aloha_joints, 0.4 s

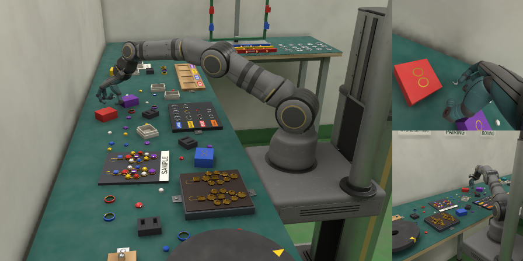R joints 33 57 -8 42 20 49 -13, 600 -344 22, 0 12 -99, 87 -49 -6, 24, tips 13 13 91, 13 63 92, 5 36 62. Torso joints 394. Base. Camera 454 860 504, -12 -89 -45, -99 13 0
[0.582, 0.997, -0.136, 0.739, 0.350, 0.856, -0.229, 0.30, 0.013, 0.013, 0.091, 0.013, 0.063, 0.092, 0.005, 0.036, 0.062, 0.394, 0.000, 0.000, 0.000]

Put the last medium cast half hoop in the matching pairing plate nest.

[0.566, 0.990, -0.195, 0.818, 0.418, 0.679, 0.097, 0.22, 0.014, 0.017, 0.091, 0.015, 0.056, 0.092, 0.006, 0.036, 0.062, 0.394, 0.000, 0.000, 0.000]
